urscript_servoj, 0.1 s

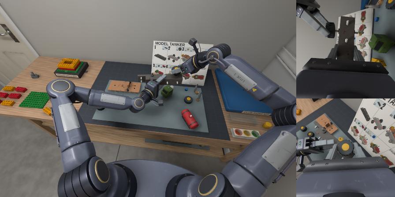R joints 36 57 83 85 116 -57 -10, 602 -76 1063, 42 57 -71, 81 -59 0, 52. L joints 30 68 54 117 -17 -50 28, 577 -12 996, 84 -54 0, 0 0 -100, 46. Torso joints 495. Base. Camera 48 9 1501, 61 8 -79, 12 -99 0
servoj([0.6234, 0.9986, 1.4533, 1.4836, 2.0272, -1.0004, -0.1694]) # right
rq_move(135) # right
servoj([0.5286, 1.1865, 0.9438, 2.0343, -0.2943, -0.8774, 0.4901]) # left
rq_move(148) # left
set_torso([0.495])
set_base([0.000, 0.000, 0.0000])

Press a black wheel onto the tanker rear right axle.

servoj([0.6321, 1.0095, 1.4509, 1.4923, 2.0248, -0.9940, -0.1808]) # right
rq_move(158) # right
servoj([0.5288, 1.1868, 0.9445, 2.0344, -0.2972, -0.8788, 0.4899]) # left
rq_move(171) # left
set_base([0.000, 0.000, -0.0002])
